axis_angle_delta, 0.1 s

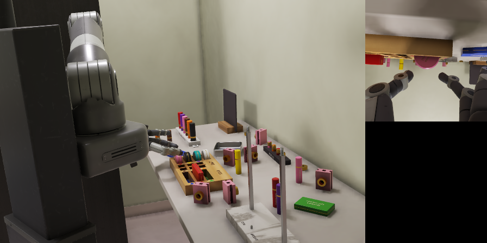R 549 292 86, 81 -47 -36, 50 86 -1, 59, tips 0 -42 176, 30 123 159, 0 40 178, -30 124 157. Base. Camera -485 -940 593, 64 73 -24, 73 -67 -8

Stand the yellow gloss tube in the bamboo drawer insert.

position: 1.1 -2.1 2.4; rotation: 0.51 0.86 -0.08 6.6; gripper: 3.8; thumb: 0.0 1.2 0.0; index: 0.0 0.3 -0.2; middle: 0.0 -1.2 0.0; ring: 0.0 0.1 0.0
base: 0.0 0.0 0.0
